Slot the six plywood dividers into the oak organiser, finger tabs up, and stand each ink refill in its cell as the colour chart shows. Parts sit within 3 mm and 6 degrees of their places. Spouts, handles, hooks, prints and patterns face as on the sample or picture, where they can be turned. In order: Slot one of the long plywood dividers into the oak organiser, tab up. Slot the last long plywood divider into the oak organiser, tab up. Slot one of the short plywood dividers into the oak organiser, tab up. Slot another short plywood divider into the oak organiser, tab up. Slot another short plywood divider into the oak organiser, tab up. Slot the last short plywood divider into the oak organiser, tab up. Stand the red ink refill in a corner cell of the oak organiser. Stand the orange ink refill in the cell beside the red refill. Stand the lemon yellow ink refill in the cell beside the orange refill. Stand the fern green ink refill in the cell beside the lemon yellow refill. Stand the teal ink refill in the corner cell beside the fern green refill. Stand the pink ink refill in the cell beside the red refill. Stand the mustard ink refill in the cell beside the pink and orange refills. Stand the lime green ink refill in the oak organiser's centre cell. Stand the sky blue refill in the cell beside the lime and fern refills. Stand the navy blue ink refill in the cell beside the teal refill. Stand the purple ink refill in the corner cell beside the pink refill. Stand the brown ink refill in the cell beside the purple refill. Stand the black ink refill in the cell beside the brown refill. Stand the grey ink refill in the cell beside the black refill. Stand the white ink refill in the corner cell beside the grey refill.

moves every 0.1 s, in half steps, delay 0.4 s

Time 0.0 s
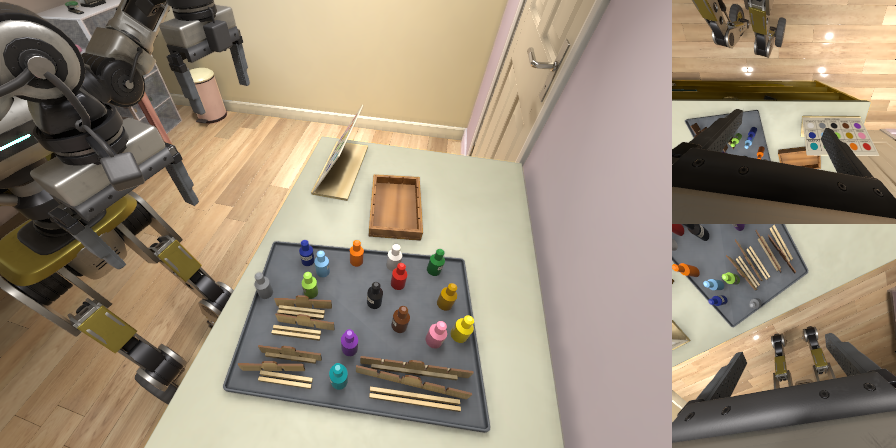C549 R438576314500600500451500413110e386532265 L445567387500600499548500588110e419521454

hold
B502500495
B508500483
B516500467
R501502496 B523499452
L503500495 B528498441
B531498434
B532498432
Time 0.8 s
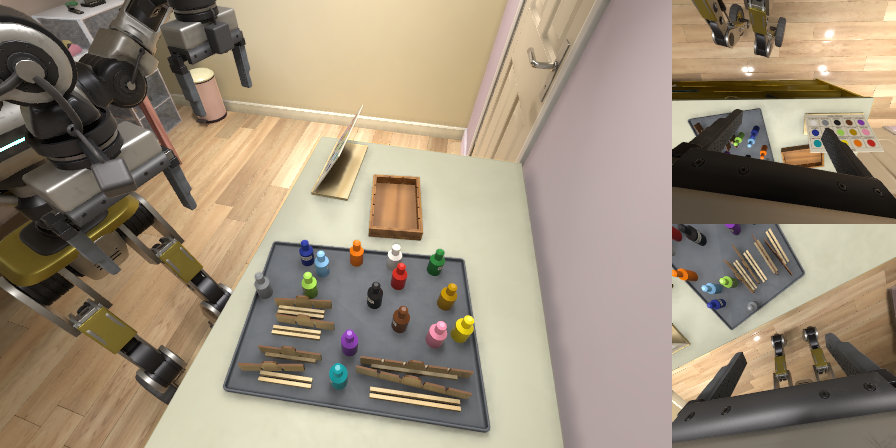C549 R438576310500600500448500414110e385532263 L447567383500600499551501586110e422521451

B530498435
B527499443
L498500501 B521499454
B515499468
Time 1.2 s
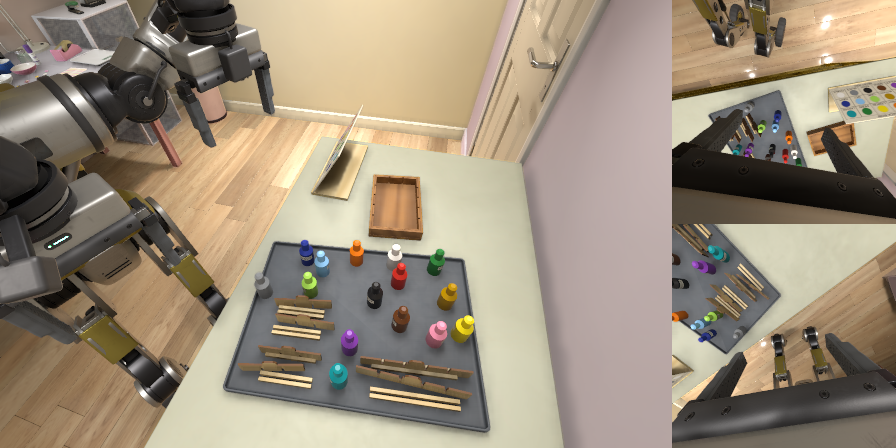C549 R438576287500600500434500425110e378532252 L461567356500600499566500575110e446520431

L498500504 B507500484
R501498502 L499500506
hold
R499500503
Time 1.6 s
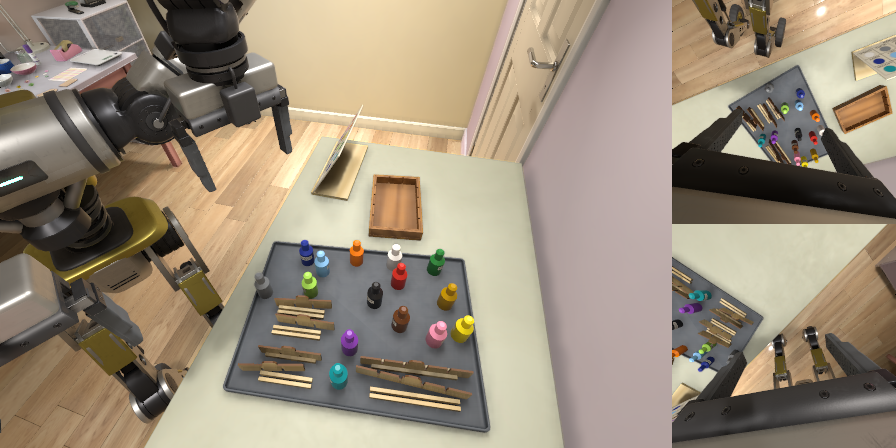C549 R434577267500600500422500437110e368532241 L468567332500600500577500563110e467520406

hold
hold
hold
E504500
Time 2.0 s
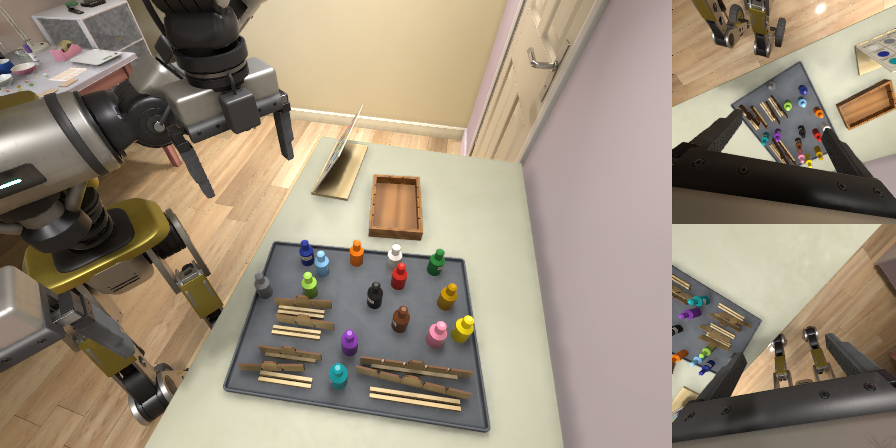C549 R434576266500600500421500438110e367532240 L468567331500600499578500562110e470521402

E524499
E555498
E588497
E610496
E616496
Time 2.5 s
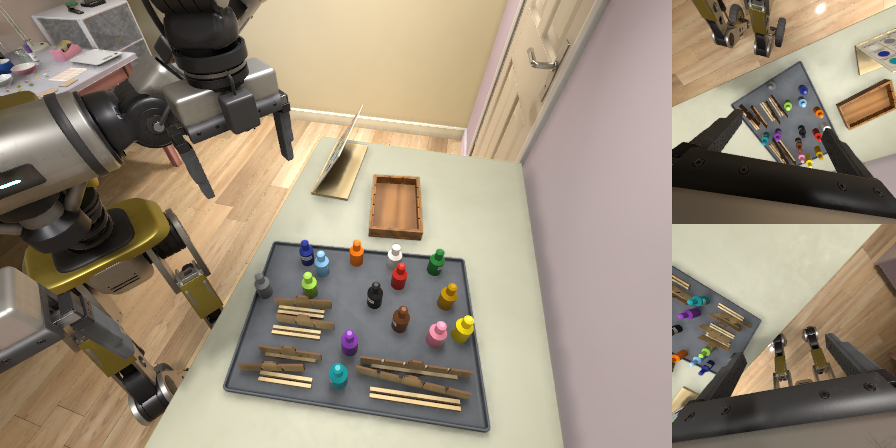C549 R434576266500600500421500438110e367532240 L468567330500600499578500562110e470521402

E602496
E572498
hold
hold
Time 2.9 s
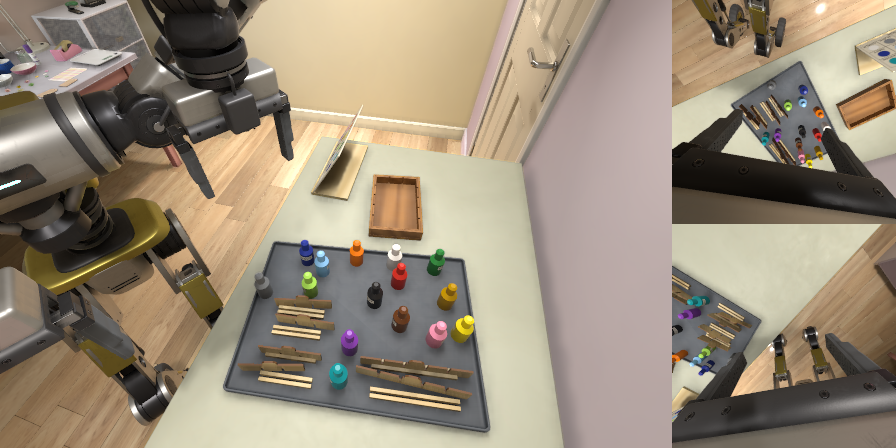C549 R434576266500600500421500438110e367532240 L468567330500600499578500562110e470521402

hold
hold
hold
hold
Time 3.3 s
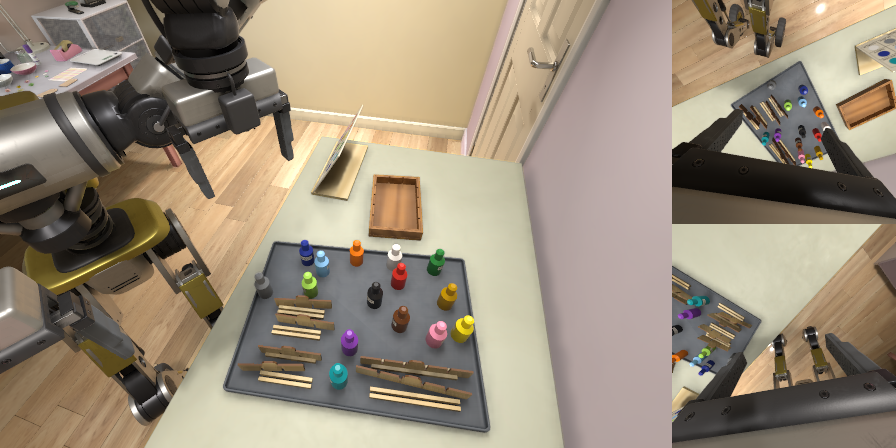C549 R434576266500600500421500438110e367532240 L468567330500600499578500562110e470521402

L502502500500496500460
L507516495500480500460
L515532487498460500460
L524546478496438502460
L529556475496420502465
L531558473496414502500
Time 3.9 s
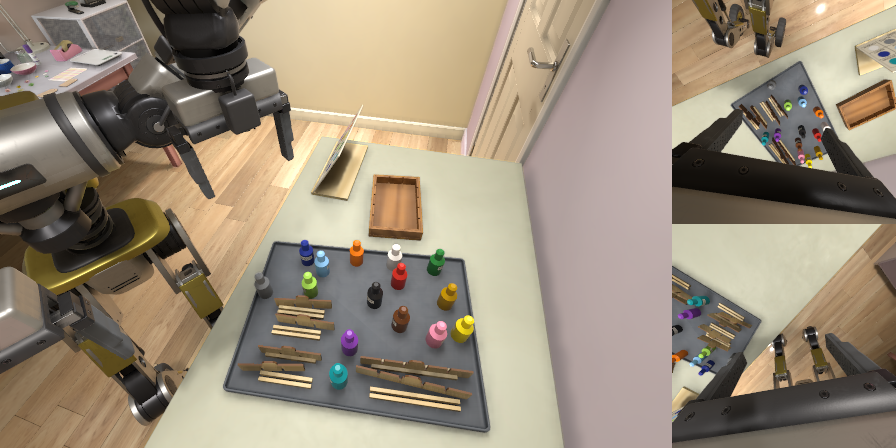C549 R434576266500600500421500438110e367532240 L468567330500600499578500563109e470521402

L531556473496414504500
L533552473496412504500
L531548473496412504500e498476464
L531544473495412506500e498476462
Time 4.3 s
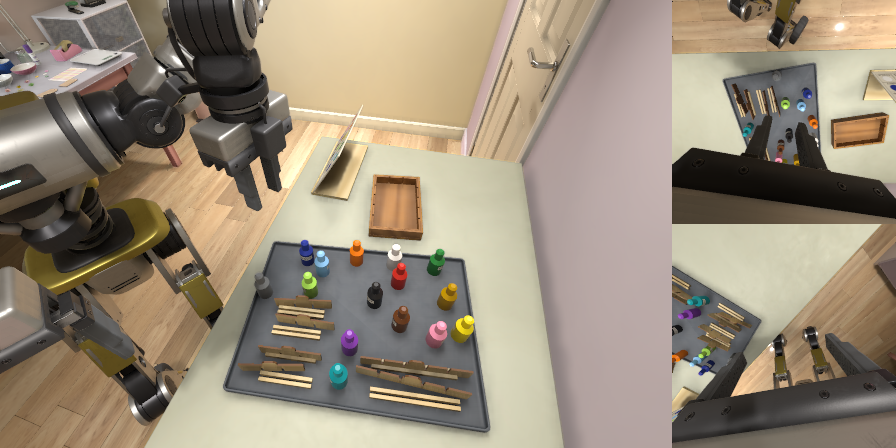C549 R434576266500600500421500438110e367532240 L473577326500600497543503590034e470519399

L531540473495414506500e509492465
L533538473495414506500e517506470
L531534473495412508500e523516474
L531532473495412510500e519512472
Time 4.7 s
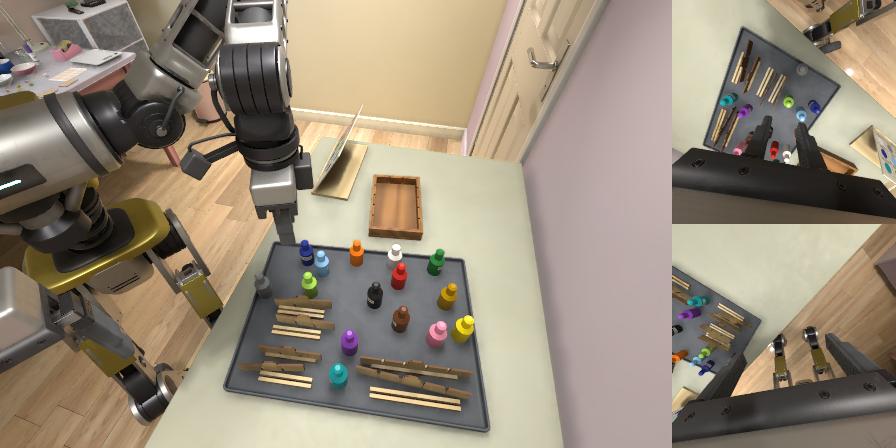C549 R434576266500600500421500438110e367532240 L480588320499600494479505598034e471515392

L531530473497414510500e521514472
L531526473497414510500e521516472
L531524471497412510500e518518476
L531520473497412512500e517516473
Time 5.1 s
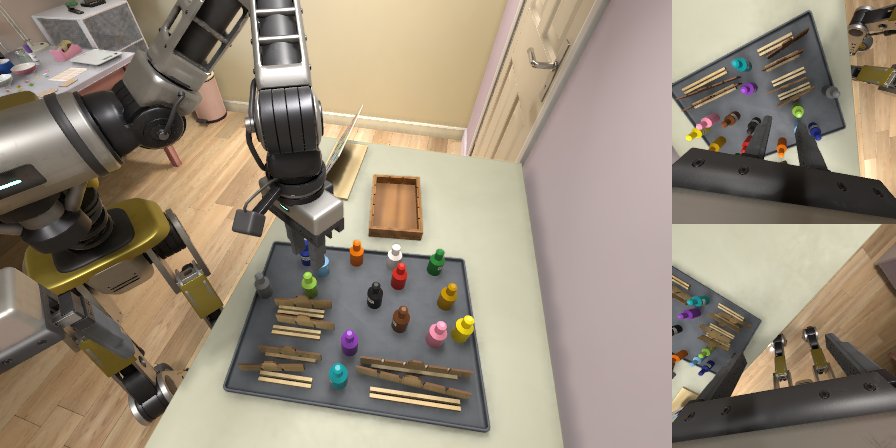C549 R434576266500600500421500438110e367532240 L487597314499600491423505564034e474515385

L531518473497414512500e514514475
L531516473499414514500e515514473
L531514473499414514500e515516473
L533512473499414514500e512514475
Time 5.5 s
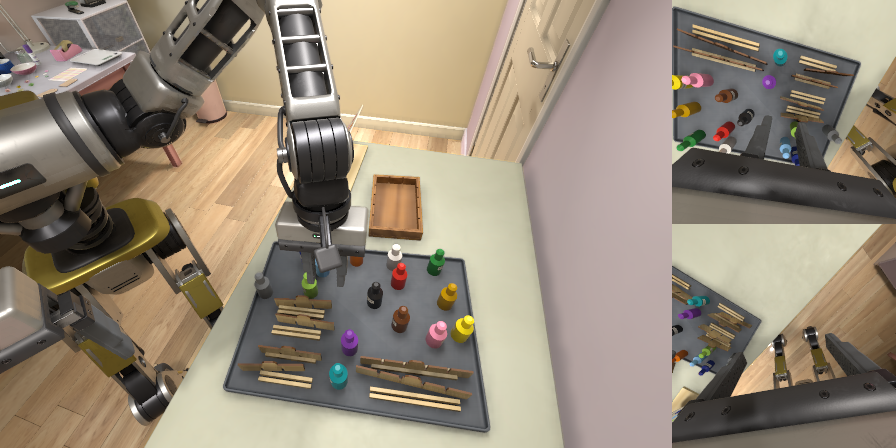C549 R434576266500600500421500438110e367532240 L494603308498599487400498503034e478518378

L531510473498414516500e510516477
L531510473498414516500e510516477
L531510473498414516500e510518477
L531508473498414518500e509514473
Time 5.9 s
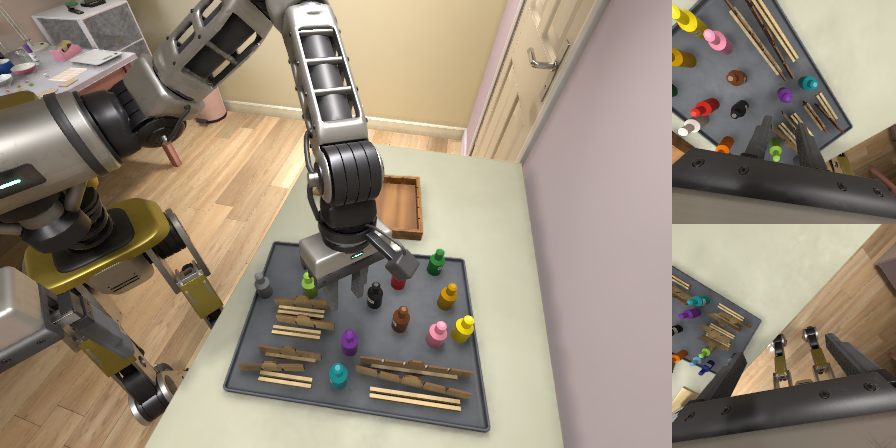C549 R434576266500600500421500438110e367532240 L501606302497599484419488442034e481522373

L531508473498414520500e508516475
L531508473498416520500e509516473
L531510473500416520500e505512466
L531510471500416520500e507518469
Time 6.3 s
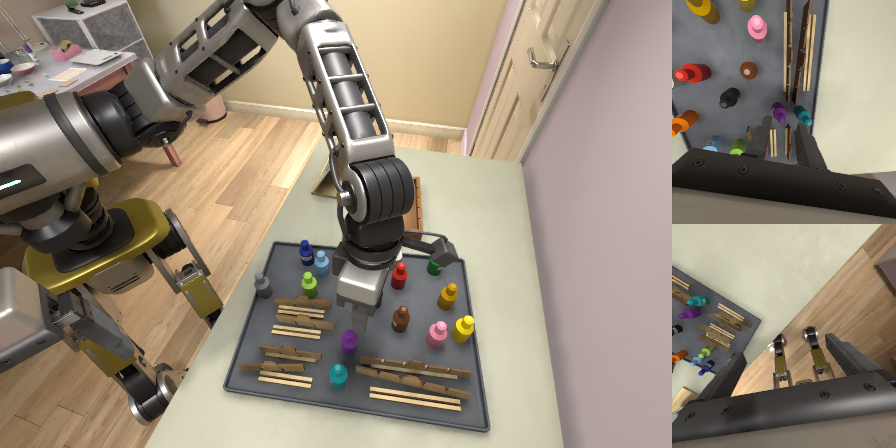C549 R434576266500600500421500438110e367532240 L508609296496598481473480406034e484525367

L531510473500414522500e507520471
L533510475500414522500e503518468
L531510473500418522500e505522468
L529520475500424522500e509530471
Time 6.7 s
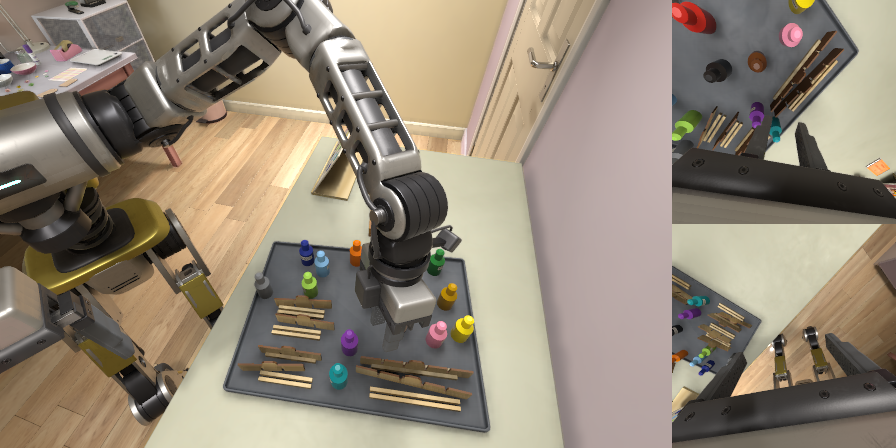C549 R434576266500600500421500438110e367532240 L515611290494597476538480410034e485528361

L524532478500434520500e507530471
L515542487501460512500e506530478
L504542496
L500526500
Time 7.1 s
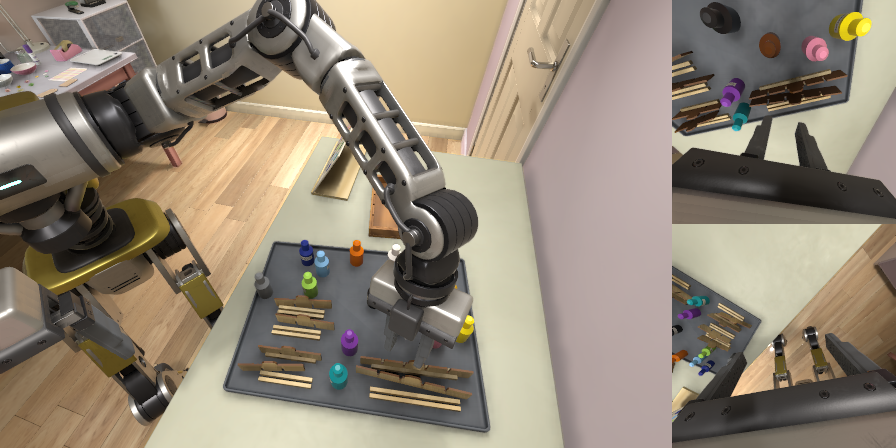C549 R434576266500600500421500438110e367532240 L521613284494596473587491451034e486533354

hold
hold
hold
hold
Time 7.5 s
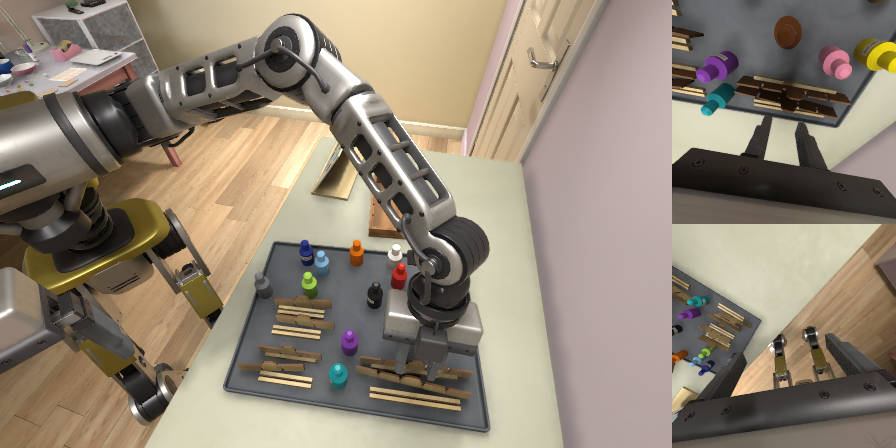C549 R434576266500600500421500438110e367532240 L525621281493596471598501481034e488539349

L502512500500502500500
L504526498500504500500
L504532498500506500500e500516484
L502528500e496506480
L500522502e496502482
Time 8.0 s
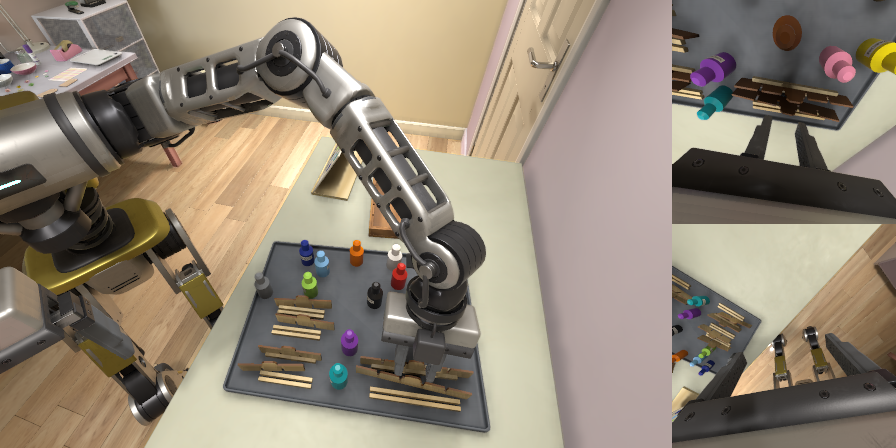C549 R434576266500600500421500438110e367532240 L525622281494595471598501480034e488540349

L500514502e495498487
L500508500e497498494
hold
L500500500
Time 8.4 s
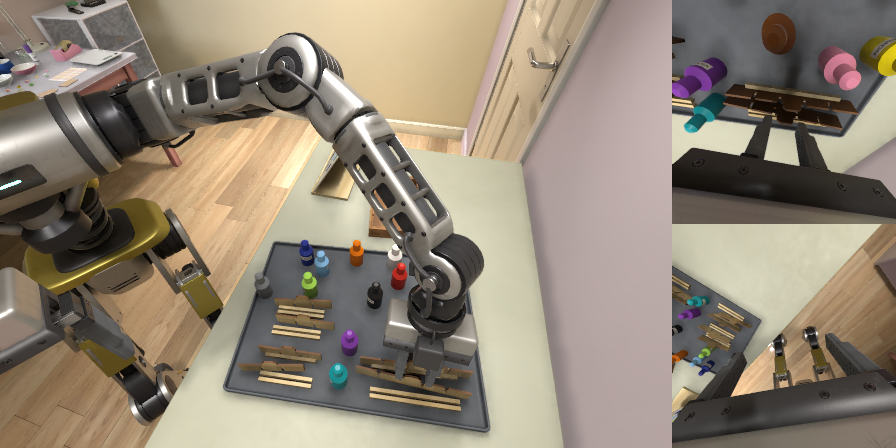C549 R434576266500600500421500438110e367532240 L526628281493595471597501477034e488543346

hold
hold
hold
L500498500490500501500
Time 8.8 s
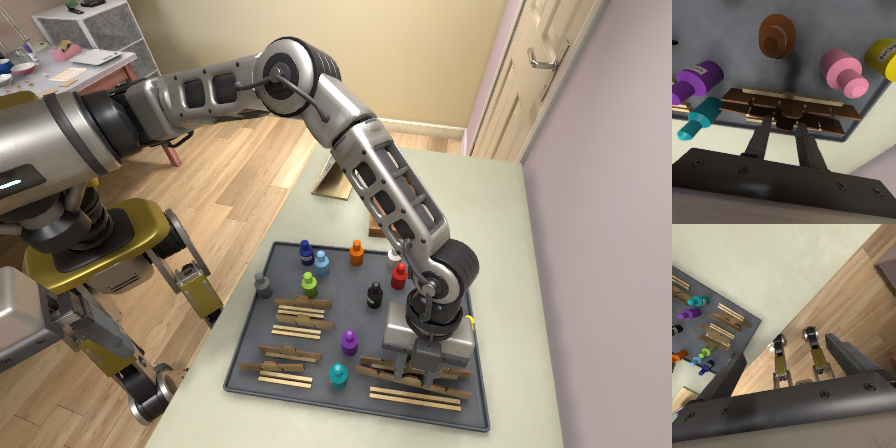C549 R434576266500600500421500438110e367532240 L526630281493595471597500477034e487543344

L500498500482500502500
L500504500482500504500e509506527
L502508500483500504500e505506513
L502508500490500503500e501504506
hold
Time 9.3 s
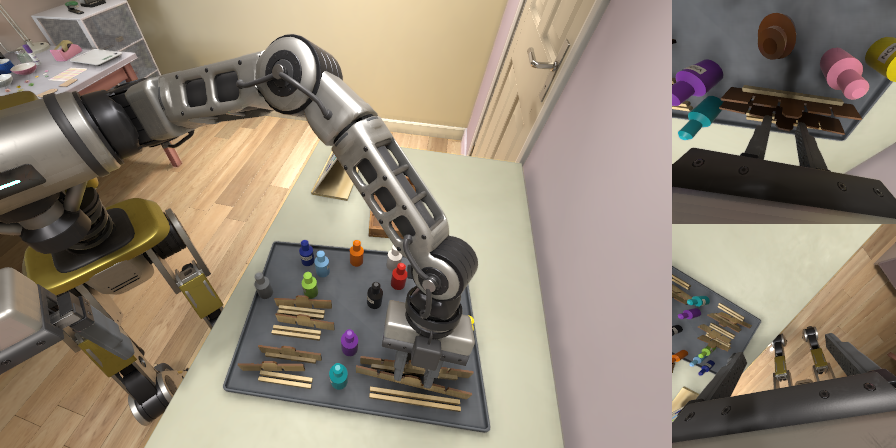C549 R434576266500600500421500438110e367532240 L526630281492594467597500477034e488543346

hold
hold
L500500500500500500466
hold
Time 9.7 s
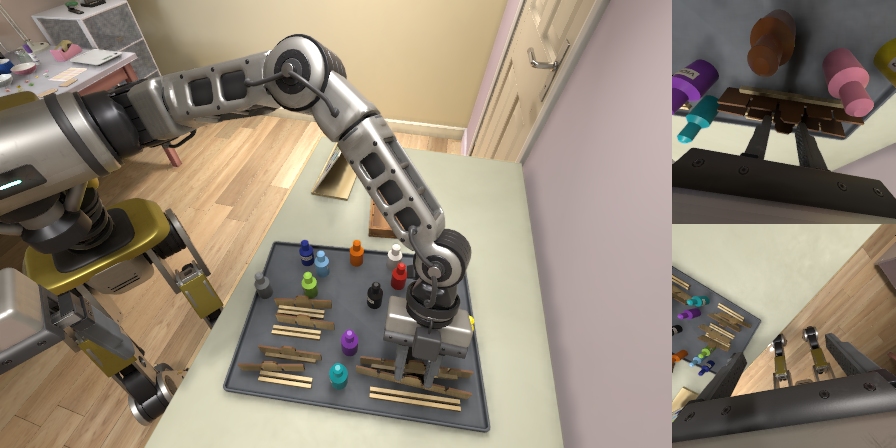C549 R434576266500600500421500438110e367532240 L526631281490590458597500477034e489544350

hold
hold
L500498500
L500488500
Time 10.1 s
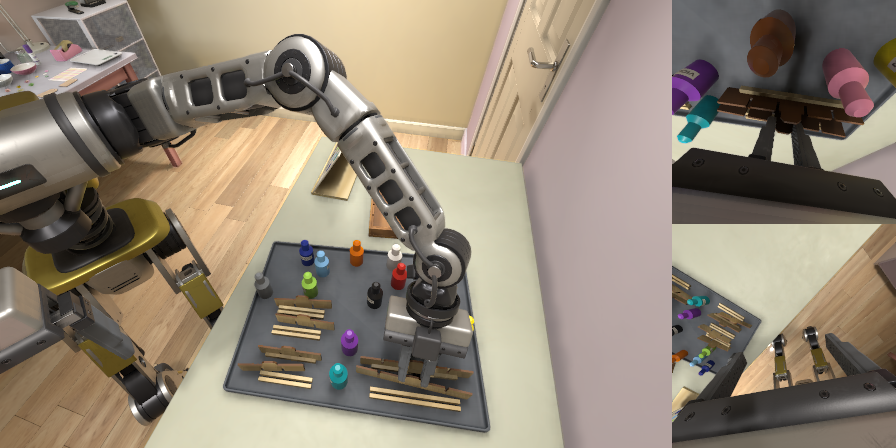C549 R434576266500600500421500438110e367532240 L526631281490590457597500477023e489544350

L500474500
L500452500
L500434500
L500420502e492464523
L499416508502504500500e491466529
L500432540504518496500
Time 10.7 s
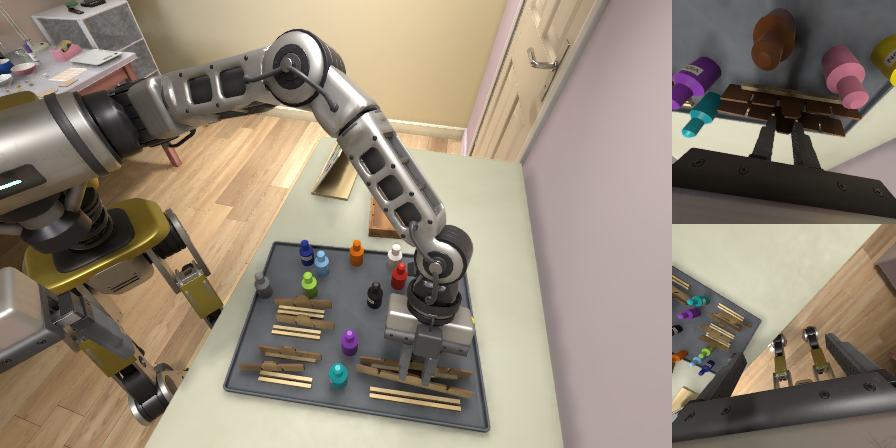C549 R434576266500600500421500438110e367532240 L526628281490590457597500477023e489542350

L501456574507532495500
L501482597507540495500
L502496605509544495500
L502500607508544497500
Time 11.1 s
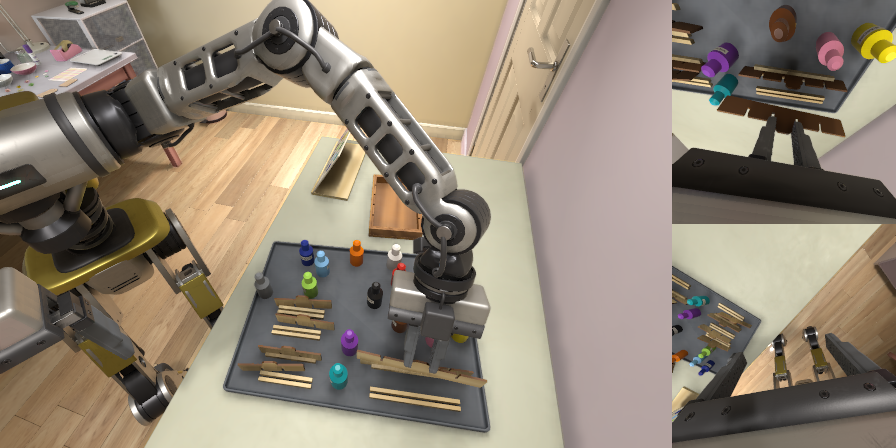C549 R434576266500600500421500438110e367532240 L526612282490590458597500476023e487534355

L500500606508544497500
L500502606506546499500
L502502607504546500500
L502500607504546500500
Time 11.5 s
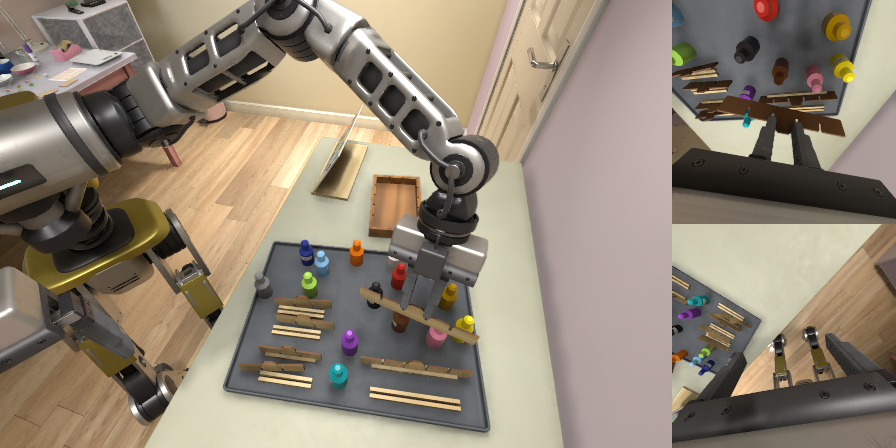C549 R434576266500600500421500438110e367532240 L526606301484593466587497450023e487531368

L502500607504546502500
L502500607504546504500
L502500607502544504500
L502498607501544506500
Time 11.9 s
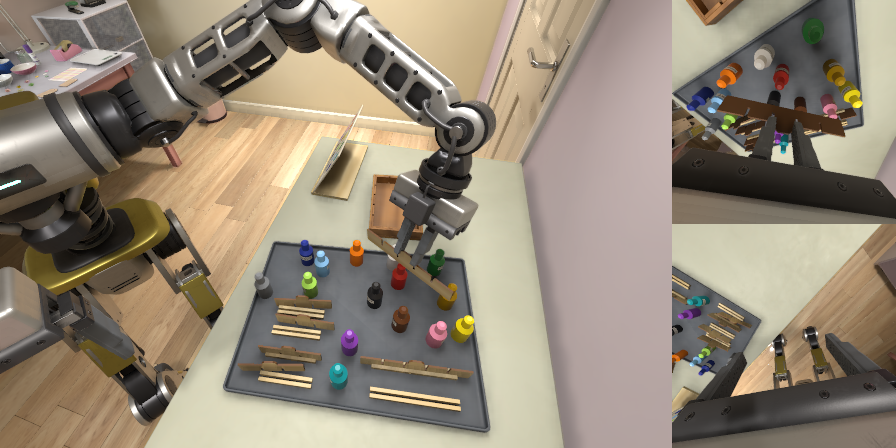C549 R434576266500600500421500438110e367532240 L526606325475594477565499424023e486533381

L502498607499546508500
L502498607499546508500
L502502605499544508500
L501516593499538510500
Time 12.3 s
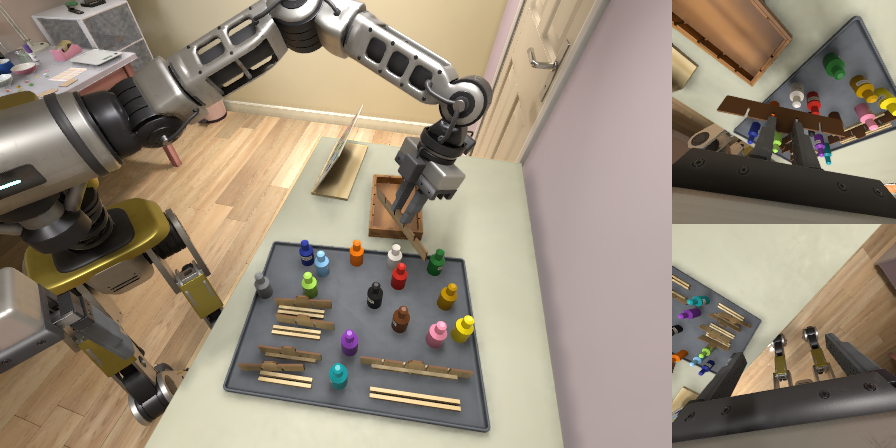C549 R434576266500600500421500438110e367532240 L526606348467594488535501406023e485537391

L501534576499530508500
L502550546500518504500
L500556516500508502500
L502554502
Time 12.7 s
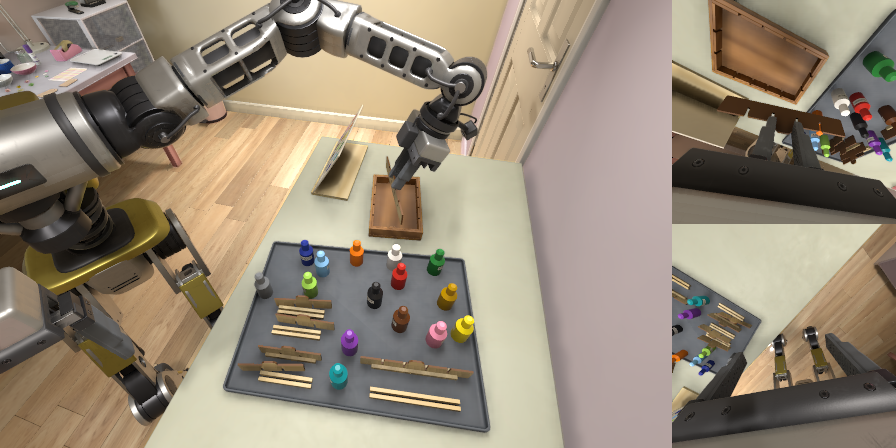C549 R434576266500600500421500438110e367532240 L526606371460592500502501400023e483542399

L502544500
L500526500
L500508498
hold
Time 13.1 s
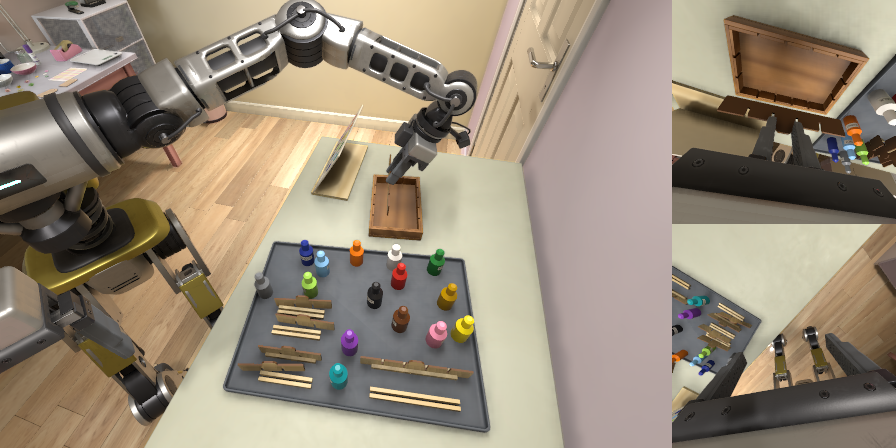C549 R434576266500600500421500438110e367532240 L526616382456590506486500401023e484547400

hold
L504502502500498500500
L508504503
hold
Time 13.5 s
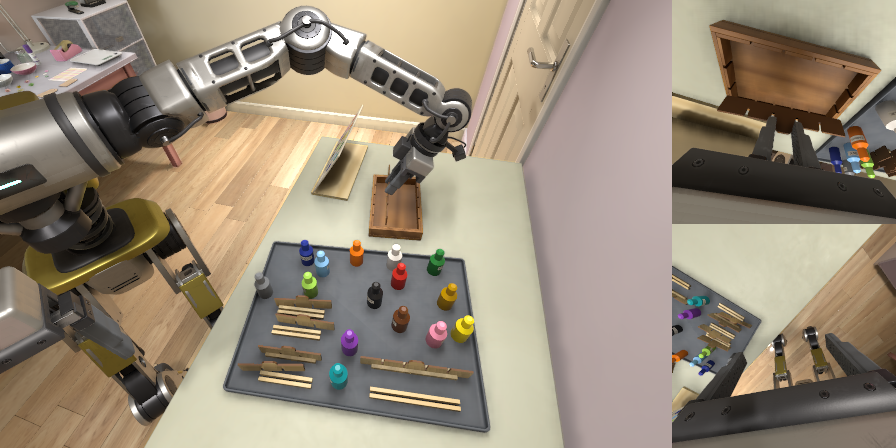C549 R434576266500600500421500438110e367532240 L526622382456590506486500401023e485549399

hold
hold
hold
hold
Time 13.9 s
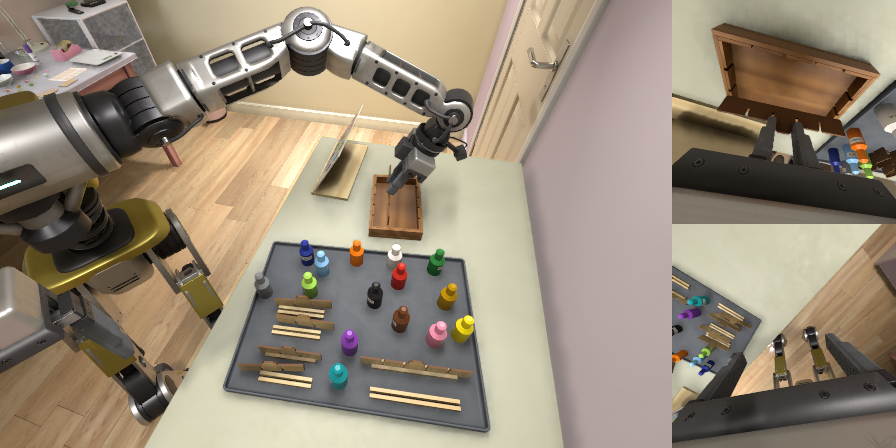C549 R434576266500600500421500438110e367532240 L527623382456590505487500401023e486549398

L500500502
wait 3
L500506502
L500514502500500498500
L502514502
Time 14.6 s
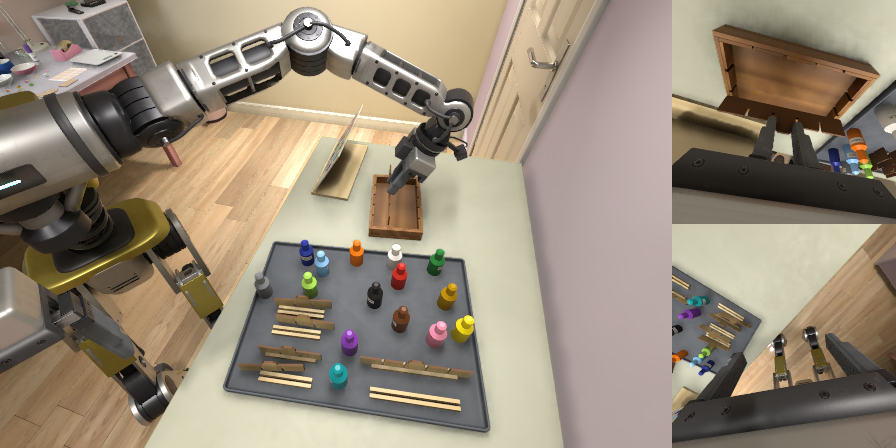C549 R434576266500600500421500438110e367532240 L527622382456590505487500401023e486549398

L500508500
L500506500
L500506500
hold
hold
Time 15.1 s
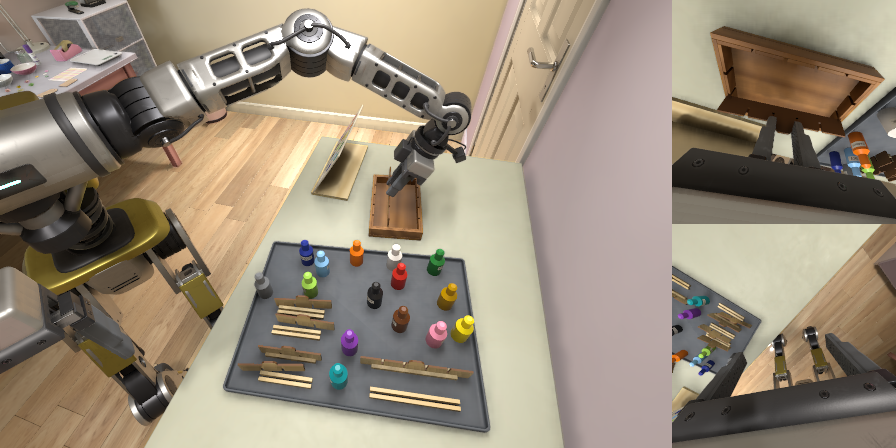C549 R434576266500600500421500438110e367532240 L527625383457590506487500401023e486550398

hold
L500510500
L500520500
L500524502498500500500
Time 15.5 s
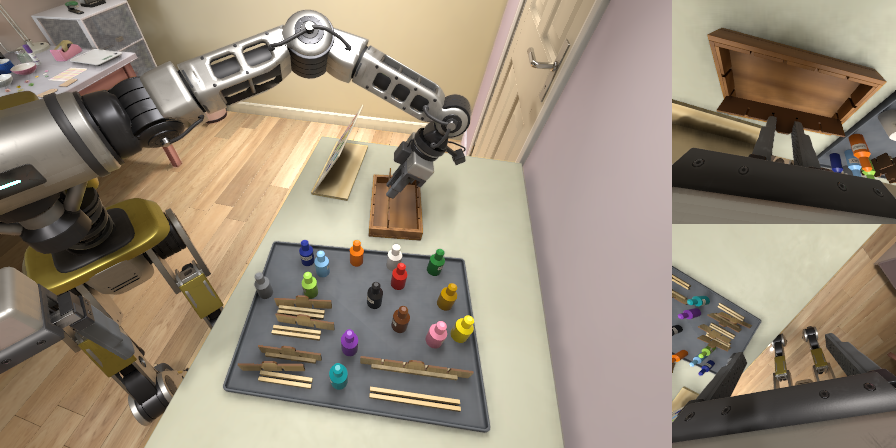C549 R434576266500600500421500438110e367532240 L527626383457590506487500401023e486550398

L500520500
L500512500
hold
hold
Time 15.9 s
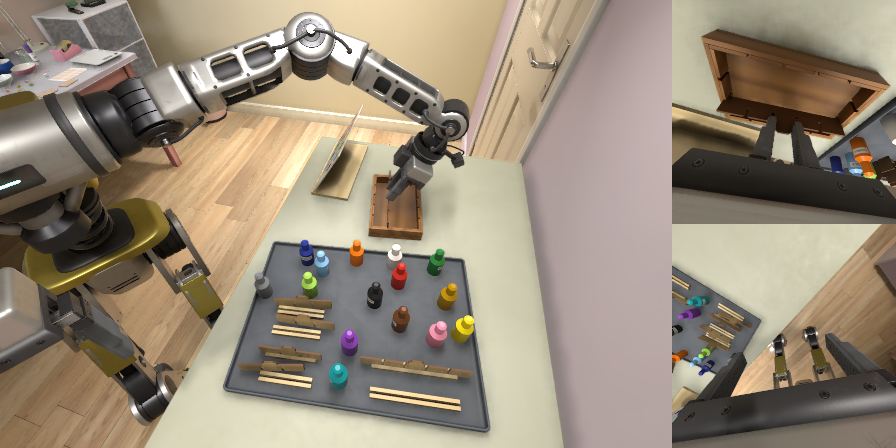C549 R434576266500600500421500438110e367532240 L527628382457590505487500401023e487551397

hold
hold
L500502498
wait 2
L500502498500500500511
hold
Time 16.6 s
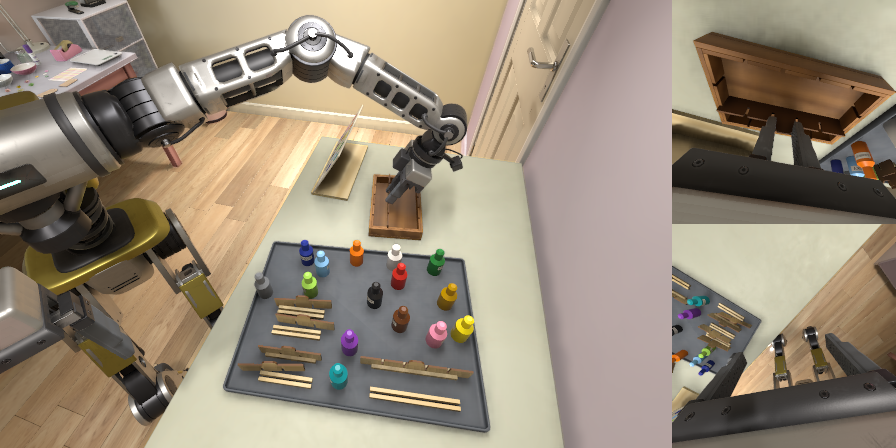C549 R434576266500600500421500438110e367532240 L527630383457590505487499401023e487552397

hold
L500500500
L500486500
L500464500
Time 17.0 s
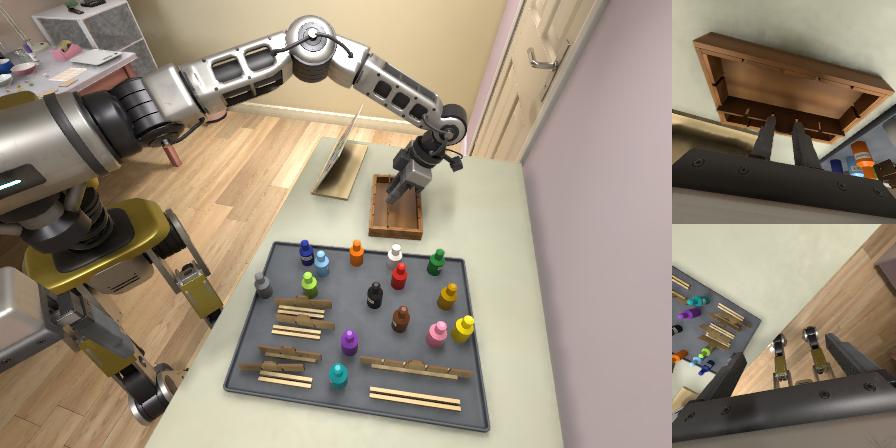C549 R434576266500600500421500438110e367532240 L527630382457590505487499401034e487552396

L500440496500498500500
L501422488502494498500
L500432462505482494500
L499466424507466491500
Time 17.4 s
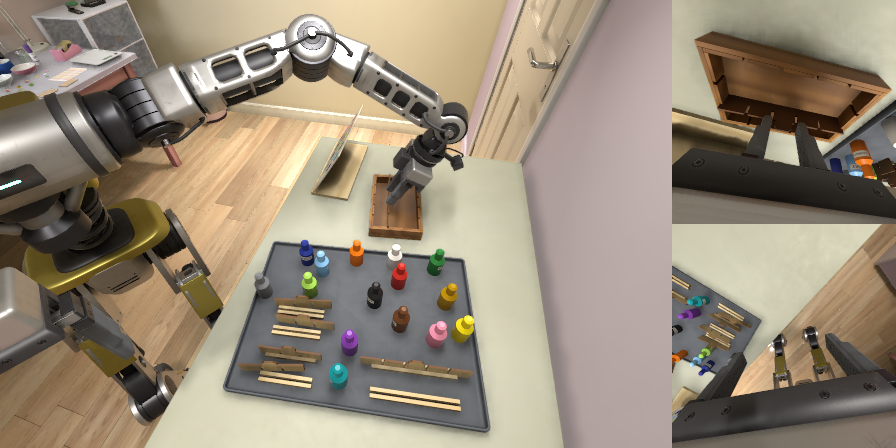C549 R434576266500600500421500438110e367532240 L527628382457590505487499401034e487552397

L500494398509454489500
L501502390507450489500
L501502388505448488500
L501502388505448488500
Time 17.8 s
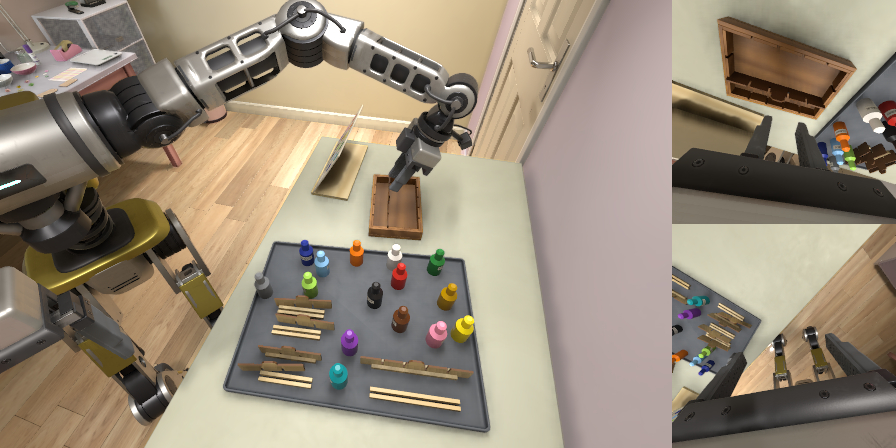C549 R434576266500600500421500438110e367532240 L528614376460592502498501400034e484546399

L501504390505448488500
L501504390503446490500
L501502388499446492500
L501502388499448494500
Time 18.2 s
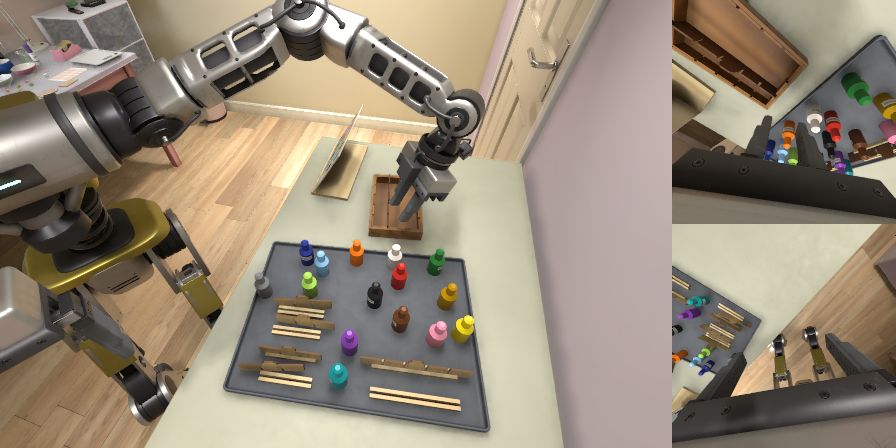C549 R434576266500600500421500438110e367532240 L528614352468595494535506406034e486540391

L501502390498448496500
L501502390496446496500
L501502390494446495500
L501500390494448497500e496500435
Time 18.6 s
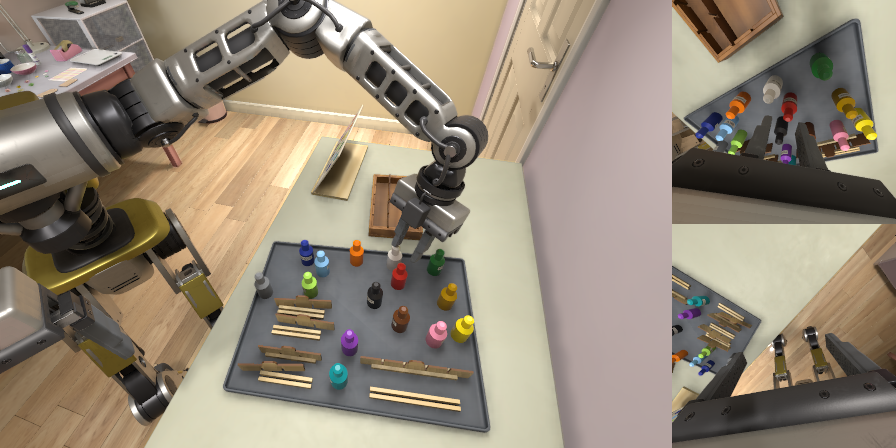C549 R434576266500600500421500438110e367532240 L528615328479597485569504427034e487535379

L502506398494450499500e501514444
L503520412494456501500e503524450
L502532440494470499500e505526466
L501542474496486500500e507528487
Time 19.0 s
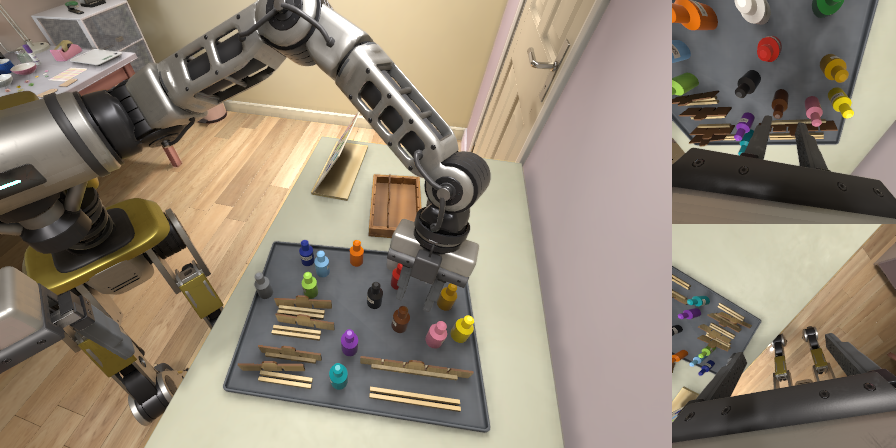C549 R434576266500600500421500438110e367532240 L528615304489597477592501460034e487532364

L500534496e508522497
L502516502
L500502500
hold
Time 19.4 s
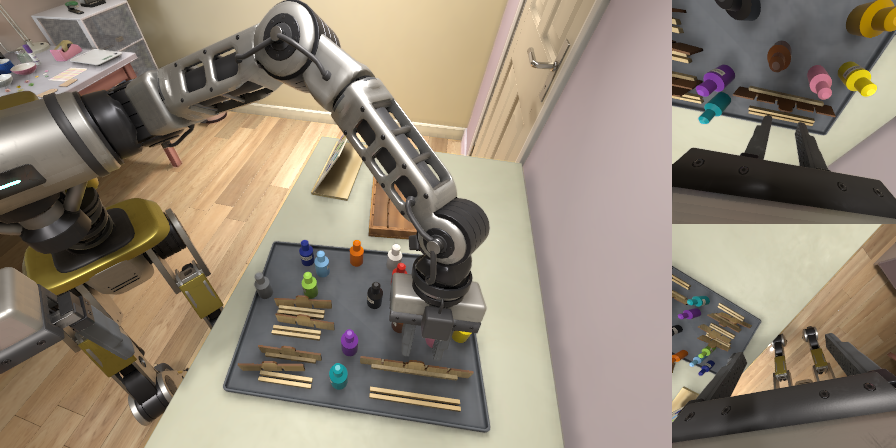C549 R434576266500600500421500438110e367532240 L528620287496596471599500486034e488536353

hold
L500514500
L500530500
L500534500
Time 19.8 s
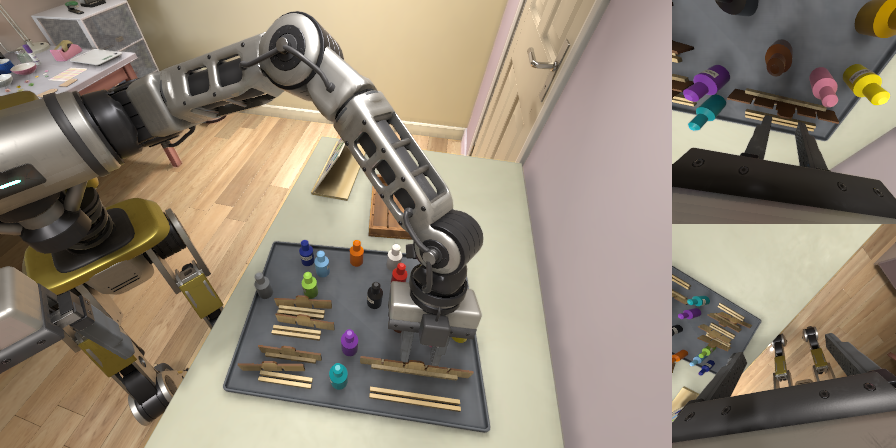C549 R434576266500600500421500438110e367532240 L528624287496595470599500487034e489539352

L500528500
L498516500
hold
hold
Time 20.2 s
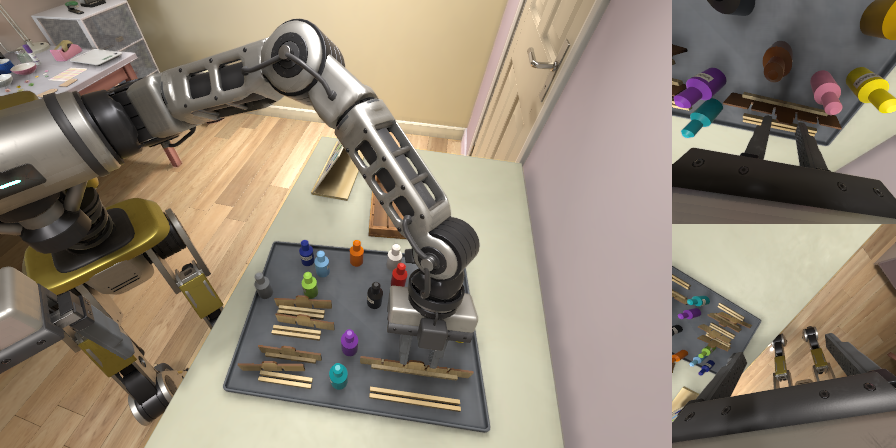C549 R434576266500600500421500438110e367532240 L528628287496595471599500487034e489541352

hold
L500500500500500500466
hold
hold
hold
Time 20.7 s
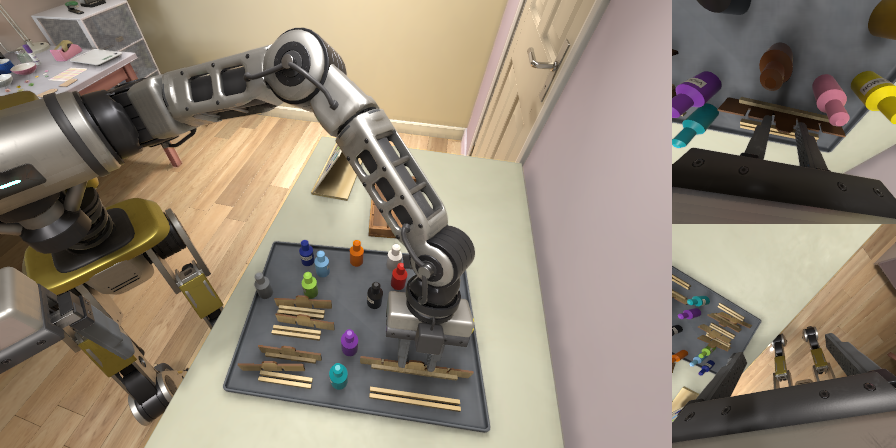C549 R434576266500600500421500438110e367532240 L528631287496595470599500487034e489543351

L500494500
L502482500
L502462500
L500444500
L500426500
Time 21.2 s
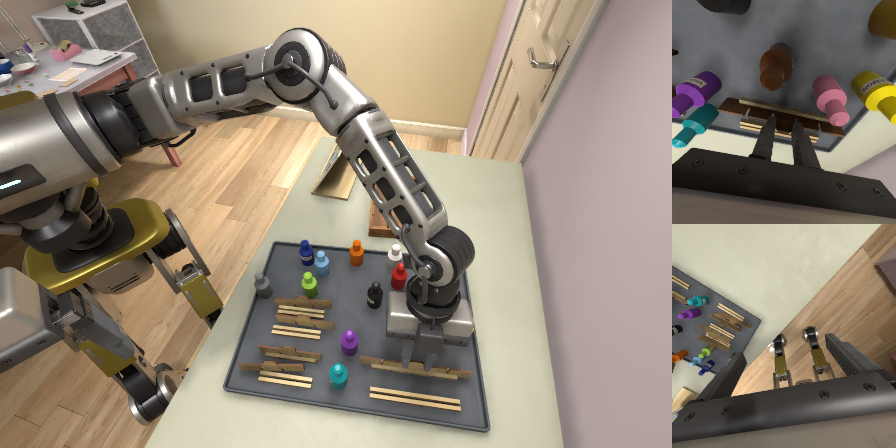C549 R434576266500600500421500438110e367532240 L528631287496595470599500487023e489543351

L500414502502502500500
L501422526502512498500
L506444563504530496500
L509470595506544497500e505496573
